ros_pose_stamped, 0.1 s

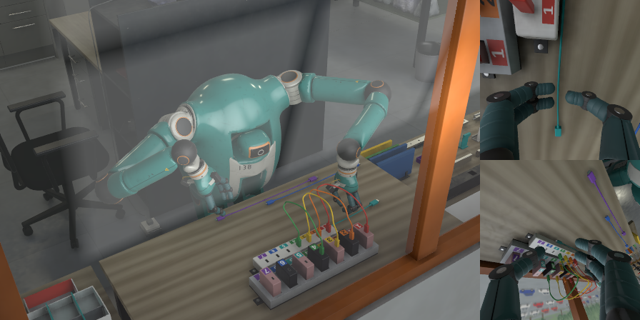R 370 -261 192, 11 43 -90, -68 69 25, 46, tips 0 -32 146, 12 31 147, -12 31 147. L 465 143 51, 0 0 -100, -100 -1 0, 14, tips 0 16 129, 12 -15 131, -12 -15 131. Base. Camera 1536 -898 1233, -71 43 -55, 54 84 -4
right_pose: {position: {x: 0.3702, y: -0.2606, z: 0.1922}, orientation: {x: -0.348, y: 0.909, z: 0.186, w: 0.132}}
right_gripper: {position: 0.0456}
right_thumb: {thumb_x: 0.0000, thumb_y: -0.0318, thumb_z: 0.1456}
right_index: {index_x: 0.0115, index_y: 0.0311, index_z: 0.1465}
right_middle: {middle_x: -0.0115, middle_y: 0.0307, middle_z: 0.1468}
left_pose: {position: {x: 0.4649, y: 0.1425, z: 0.0512}, orientation: {x: -0.709, y: 0.705, z: 0.003, w: 0.000}}
left_gripper: {position: 0.0139}
left_thumb: {thumb_x: 0.0000, thumb_y: 0.0161, thumb_z: 0.1294}
left_index: {index_x: 0.0115, index_y: -0.0148, index_z: 0.1306}
left_middle: {middle_x: -0.0115, middle_y: -0.0151, middle_z: 0.1306}
base: {forward: 0.0000, left: 0.0000, turn_left: 0.000}

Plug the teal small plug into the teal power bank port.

right_pose: {position: {x: 0.3687, y: -0.2733, z: 0.1982}, orientation: {x: -0.389, y: 0.895, z: 0.178, w: 0.127}}
right_gripper: {position: 0.0457}
right_thumb: {thumb_x: 0.0000, thumb_y: -0.0316, thumb_z: 0.1456}
right_index: {index_x: 0.0115, index_y: 0.0308, index_z: 0.1464}
right_middle: {middle_x: -0.0115, middle_y: 0.0306, middle_z: 0.1468}
left_pose: {position: {x: 0.4683, y: 0.1421, z: 0.0499}, orientation: {x: -0.710, y: 0.704, z: 0.001, w: 0.002}}
left_gripper: {position: 0.0143}
left_thumb: {thumb_x: 0.0000, thumb_y: 0.0163, thumb_z: 0.1296}
left_index: {index_x: 0.0115, index_y: -0.0152, index_z: 0.1308}
left_middle: {middle_x: -0.0115, middle_y: -0.0146, middle_z: 0.1310}
